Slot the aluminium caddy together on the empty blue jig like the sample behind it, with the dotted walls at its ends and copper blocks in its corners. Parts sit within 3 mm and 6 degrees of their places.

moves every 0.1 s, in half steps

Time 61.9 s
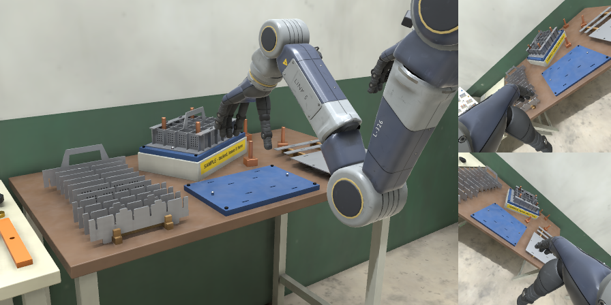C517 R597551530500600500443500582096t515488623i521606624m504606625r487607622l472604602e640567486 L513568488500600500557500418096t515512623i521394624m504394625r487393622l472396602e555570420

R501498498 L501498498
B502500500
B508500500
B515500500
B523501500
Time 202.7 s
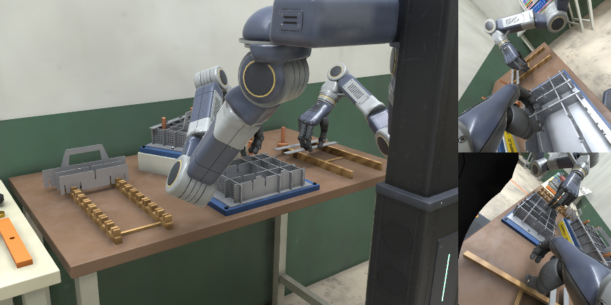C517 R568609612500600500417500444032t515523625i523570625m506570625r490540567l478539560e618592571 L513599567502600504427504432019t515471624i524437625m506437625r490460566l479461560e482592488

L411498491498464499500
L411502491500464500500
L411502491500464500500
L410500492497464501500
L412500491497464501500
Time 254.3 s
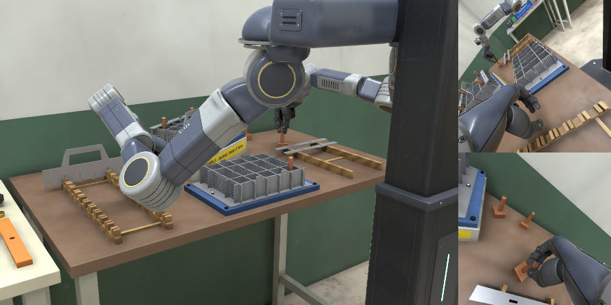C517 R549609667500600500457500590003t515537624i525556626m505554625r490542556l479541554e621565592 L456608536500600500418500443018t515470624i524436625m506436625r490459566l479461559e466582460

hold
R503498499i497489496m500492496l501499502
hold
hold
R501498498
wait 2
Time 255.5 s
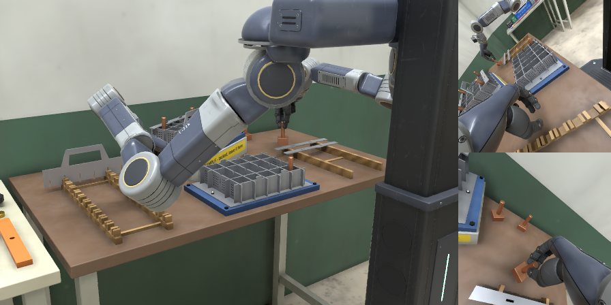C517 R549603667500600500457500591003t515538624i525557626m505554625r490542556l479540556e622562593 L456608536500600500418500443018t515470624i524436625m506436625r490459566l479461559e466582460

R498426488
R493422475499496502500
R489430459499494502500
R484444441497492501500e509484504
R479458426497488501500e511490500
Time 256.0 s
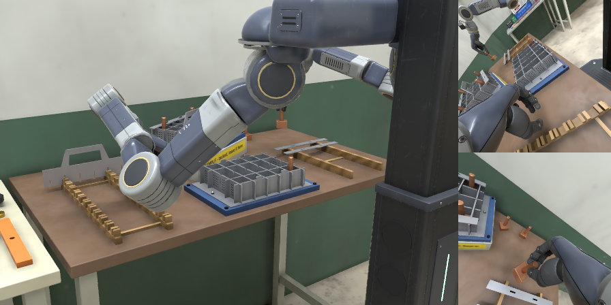C517 R547587659499600499454500589003t515538624i525557626m505554625r490542556l479540556e624557595 L456608536500600500418500443018t515470624i524436625m506436625r490459566l479461559e466582460

R473476410497486501500e508504497
R470488401497486501500e507512494
R468496395496484500500e502516494
R468498395495484502500e498514495
R468498395495484502500e493514495
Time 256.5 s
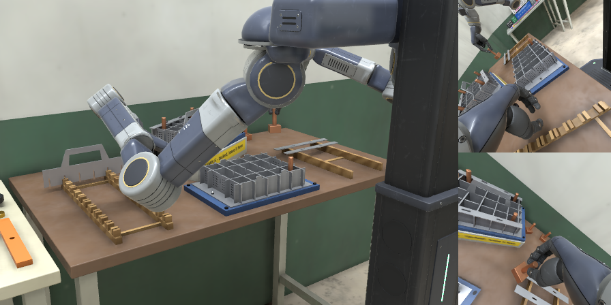C517 R537584629498600496441501581003t515538624i525557626m505554625r490542556l479540556e627560593 L456608536500600500418500443018t515470624i524436625m506436625r490459566l479461559e466582460

R468498395495484502500e488512497
R468498395496484500500e485512500
R468498395497484501500e478510501
R468498395497484503500e473508502
R468498395495482502500e468506504
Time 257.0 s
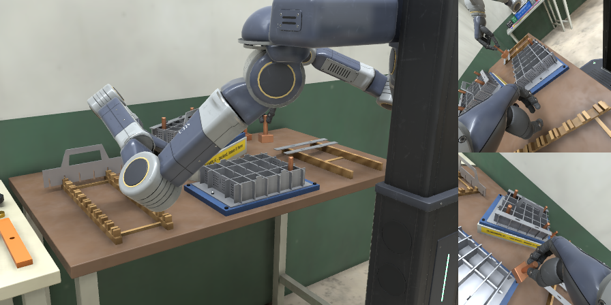C517 R528584601497600493429502571003t515538624i525557626m505554625r490542556l479540556e622563593 L456608536500600500418500443018t515470624i524436625m506436625r490459566l479461559e466582460

R470498396496484500500e461506505
R470496396496484500500e455504505
R468496395497484503500e451502503
R467498397497484503500e445502503
R469498398497484501500e436498501
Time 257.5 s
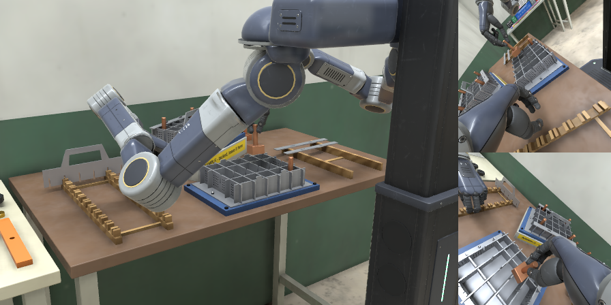C517 R519585573497599490419503559003t515538624i525557626m505554625r490542556l479540556e610564594 L456609536500600500418500443018t515470624i524436625m506436625r490459566l479461559e466582460

R469498398496484500500e434500498
R470500401495484502500e434502492
R473502404497486503500e435500490
R478506419497488501500
R481510436497490501500
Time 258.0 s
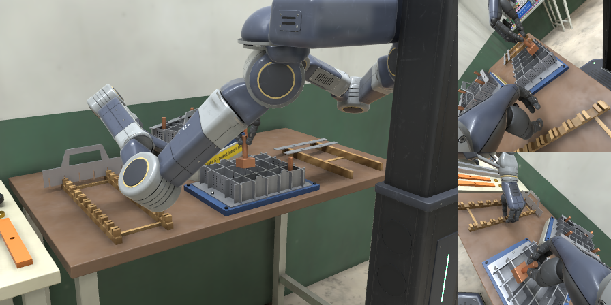C517 R511586548498599486412504548003t515538624i525557626m505554625r490542556l479540556e592564591 L456608535500600500418500443018t515470624i524436625m506436625r490459566l479461559e466582460

R488514456497492501500
R493512469499494502500
R498510484
R502508494
hold
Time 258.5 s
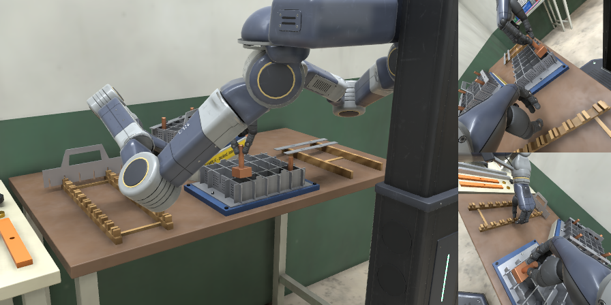C517 R509590542497599486411504545003t515538624i525557626m505554625r490542556l479540556e588567589 L456608535500600500418500443018t515470624i524436625m506436625r490459566l479461559e466582460

hold
hold
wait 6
R504498500
hold
hold
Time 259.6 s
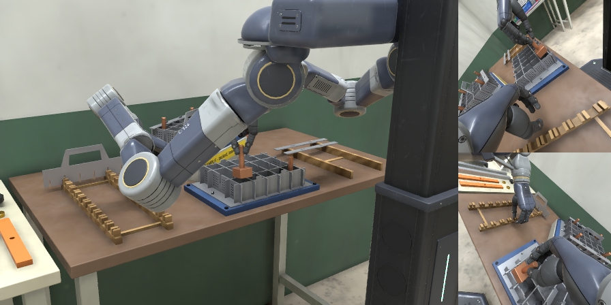C517 R510590543497599486411504545003t515538624i525557626m505554625r490542556l479540556e588567589 L456608535500600500418500443018t515470624i524436625m506436625r490459566l479461559e466582460

hold
R504496500499500502500
R504498500
R505500498500500506500
R505500498499500508500
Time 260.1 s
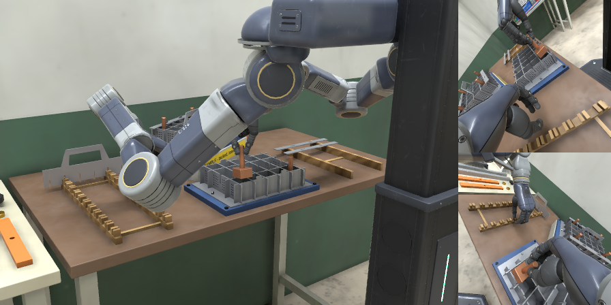C517 R510590542495599486411502545003t515538624i525557626m505554625r490542556l479540556e590568589 L456608535500600500418500443018t515470624i524436625m506436625r490459566l479461559e466582460

R507500499499498508500
R507498499499498508500
R505500498500500506500
R504500500500500504500
R504502500
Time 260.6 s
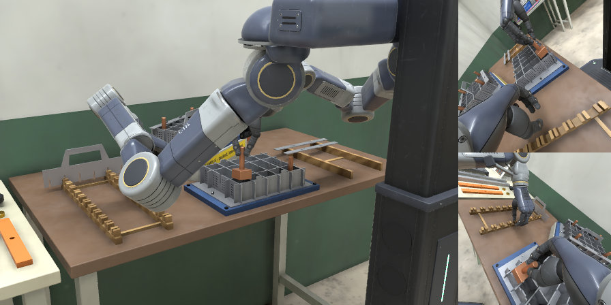C517 R510591542489598485410497544003t515538624i525557627m505554625r490542556l479540556e594571588 L456608536500600500418500443018t515470624i524436625m506436625r490459566l479461559e466582460

R502502501
R503502503
R504500506
R504500506
R504502502504500500500e500494504
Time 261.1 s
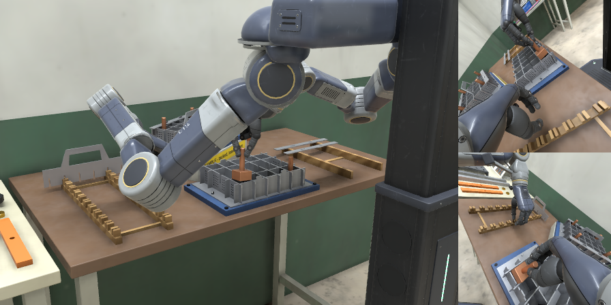C517 R511592543489598485410497544003t515538624i525557626m505554625r490542556l479540556e596572588 L456608536500600500418500443018t515470624i524436625m506436625r490459566l479461559e466582460

R503506493512500498500e483488504
R500510485516500498500e470488500
R499520482517500496500
R500528485516500498500
R502532490509500499500
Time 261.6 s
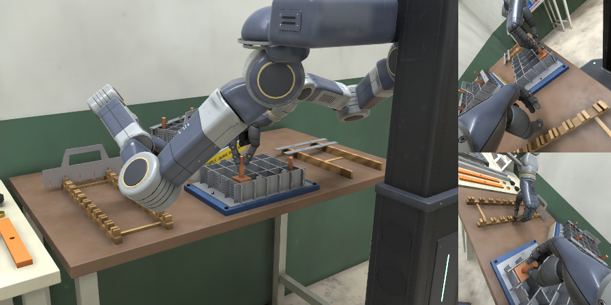C517 R510596541491600497410494543002t515538624i525557627m505554625r490542556l479540556e589570588 L456608535500600500418500443018t515470624i524436625m506436625r490459566l479461559e466582460

R504532495
R504526500
R503518499500500500500
R503510499
R503504499
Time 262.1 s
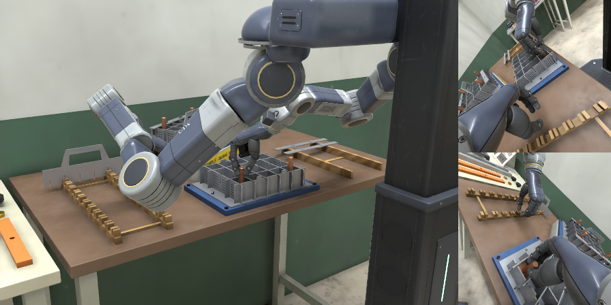C517 R510604540492600499410493543003t515538624i525557627m505554625r490542556l479540556e591573586 L456608536500600500418500443018t515470624i524436625m506436625r490459566l479461559e466582460

R503500499
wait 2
R503502499t501515494i498491497m500494497l500499501
Rt500505498i499497499m500498499
Rt500499500i500501500m500501500l500501500
R504498502t500498500i500502500m500502500l500501499
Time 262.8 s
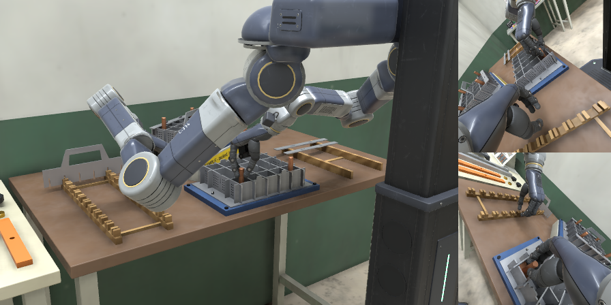C517 R510605540492600499410493543004t515537624i525558627m505555625r490542556l479539556e591573586 L456608535500600500418500443018t515470624i524436625m506436625r490459566l479461559e466582460

Rt500497500i500503500m500503500
R503496499t500496500i499504500m500504500
R503484499t500488500i501514499m500513500r500499504l501500502e491488505
R506468502t500488500i499513498m501513500l500500502e492482510
R517456522500504500500i499508499r500498507e509480515
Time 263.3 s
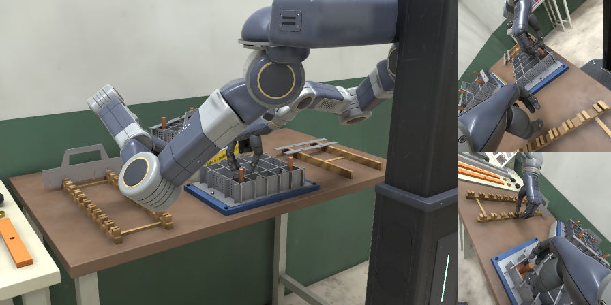C517 R510601541492600499410493543027t515527624i525570626m505566625r490542559l479540557e590571587 L456608535500600500418500443018t515470624i524436625m506436625r490459566l479461559e466582460

R529452545500506500500l500500502e533480520
R543468568501508498500i499498500r500500503e564486523
R552488583499512497500r500500502e590494518
R554498588499514497500i500499500r500500502e600496510
R556500589501512498500e601496501
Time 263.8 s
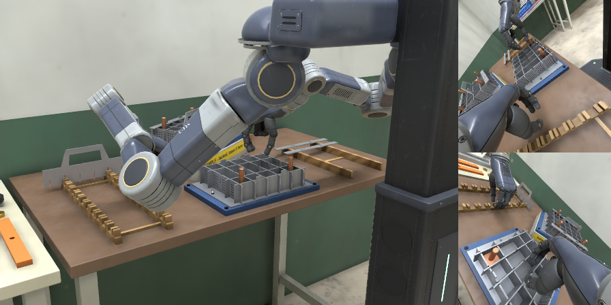C517 R523595562493600500415494552033t515522624i524571625m506571625r490540565l478540559e608568592 L456608536500600500418500443018t515470624i524436625m506436625r490459566l479461559e466582460

R554498588501512498500r500500502e597494495
R554498588499512497500r500500501e592492489
R554498588499512497500e585490484
R554500588501512498500e578490479
R552502587501514498500e570490477
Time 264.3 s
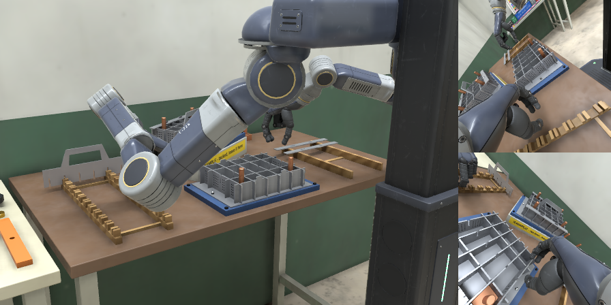C517 R536595584495600500421496561033t515522624i524571626m506571625r490540566l478540559e633566588 L456608536500600500418500443018t515470624i524436625m506436625r490459566l479461559e466582460

R552504587501514498500e559490477
R554506588499512497500e553492477
R553508590499512497500e546494478
R552508587501512498500e539494480
R552510587501512498500e531492483
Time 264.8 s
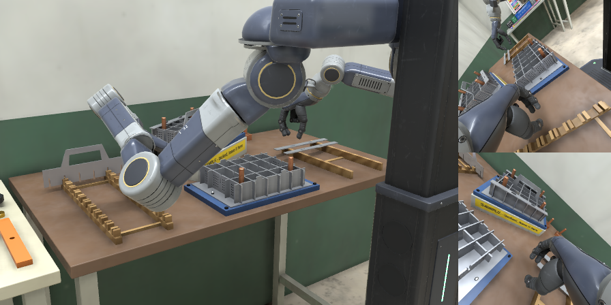C517 R550597609497600500428498570033t515522624i524571626m506571625r490540566l478540559e647564582 L456608536500600500418500443018t515470624i524436625m506436625r490459566l479461559e466582460

R552510587501514498500e523492488
R552510587501514498500e519494491
R552510587501512498500e513494495
R552512587501512498500e507492499
R553514585501512498500e502494501
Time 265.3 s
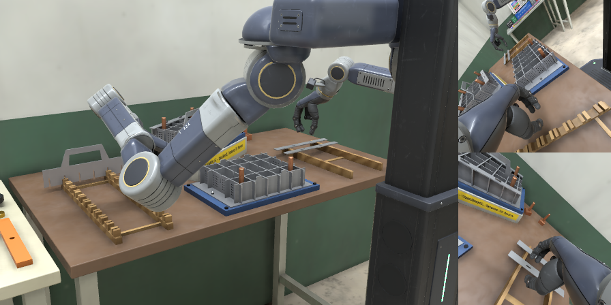C517 R566601636499600500438500578033t515522624i524571626m506571625r490540566l478540559e652562579 L456608536500600500418500443018t515470624i524436625m506436625r490459566l479461559e466582460

R551520580501512498500e498496504
R539540562500510500500
R525556543502508501500l501499501
R511554520
R503540503
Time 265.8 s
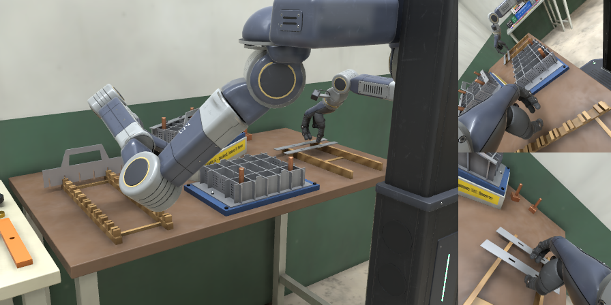C517 R573613649499600500443500582033t515522624i524571626m506571625r490540566l479539560e651565578 L456608536500600500418500443018t515470624i524436625m506436625r490459566l479461559e466582460

R502522496
R502506496501500498500
hold
hold
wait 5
R499498497
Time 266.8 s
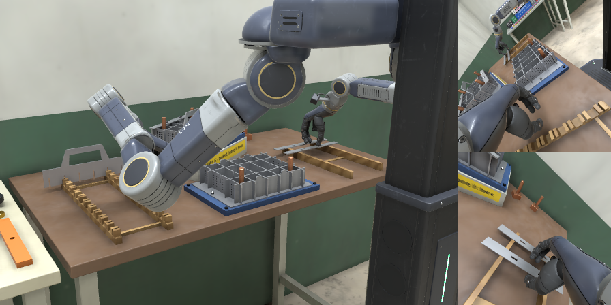C517 R573614648500600500443500582033t515522624i524571626m506571625r490540566l479539560e650567578 L456608536500600500418500443018t515470624i524436625m506436625r490459566l479461559e466582460

hold
hold
hold
R499506497
R498514499
R498516499
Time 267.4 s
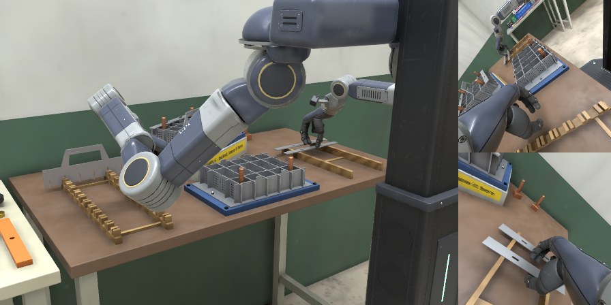C517 R573616648500600500443500582033t515522624i524571626m506571625r490540566l479539560e650567578 L456608536500600500418500443018t515470624i524436625m506436625r490459566l479461559e466582460

R499514497e497500501
R501508498502498501500
hold
hold
hold
Rt500504500i500494500m500495500
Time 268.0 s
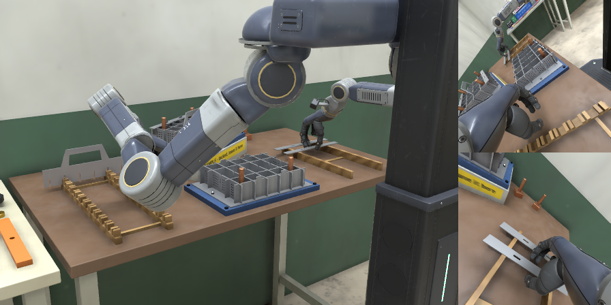C517 R573618648500600501443499582033t515522624i524571626m506571625r490540566l479539560e650568578 L456608536500600500418500443018t515470624i524436625m506436625r490459566l479461559e466582460

R501500498
Rt500504500i500494500
R501500498t500503500i500494500m500495500
Rt500503500i500494500m500495500
Rt500503500i500494499
